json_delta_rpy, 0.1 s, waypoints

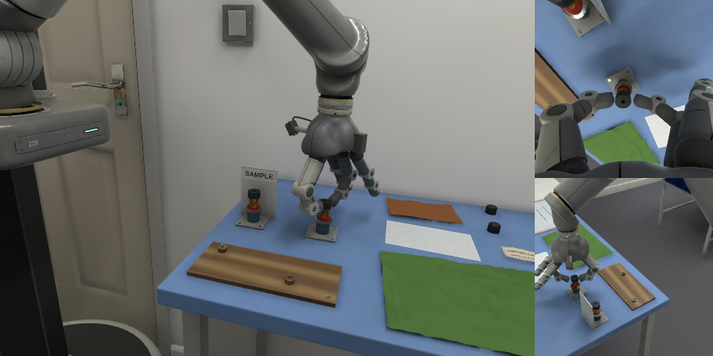R 640 169 56, 0 0 -100, 42 91 0, 29, tips 0 -27 158, 30 118 163, 0 25 160, -30 124 157. Camera 745 -451 326, -32 89 -33, 93 35 4

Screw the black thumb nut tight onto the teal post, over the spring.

{"arm": {"position": {"x": -1.3, "y": -0.4, "z": -0.1}, "rotation": {"roll": -0.5, "pitch": 0.2, "yaw": 38.8}, "grip": 0.20, "thumb": {"thumb_x": 0.0, "thumb_y": 0.3, "thumb_z": 0.1}, "index": {"index_x": 0.0, "index_y": 5.5, "index_z": -4.2}, "middle": {"middle_x": 0.0, "middle_y": 0.4, "middle_z": 0.8}, "ring": {"ring_x": 0.0, "ring_y": 0.2, "ring_z": -0.2}}}
